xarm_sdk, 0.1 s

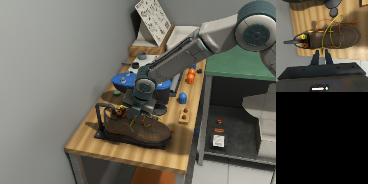R 670 116 151, 38 -11 -92, -90 -28 -34, 18. Camera 185 746 786, 49 -68 -55, -83 -55 -6
arm.set_servo_cartesian([670.5, 116.2, 151.4, -159.7, -11.5, -77.1])
arm.set_gripper_position(143)

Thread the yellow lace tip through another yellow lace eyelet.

arm.set_servo_cartesian([671.7, 117.0, 146.3, -159.7, -11.5, -77.1])
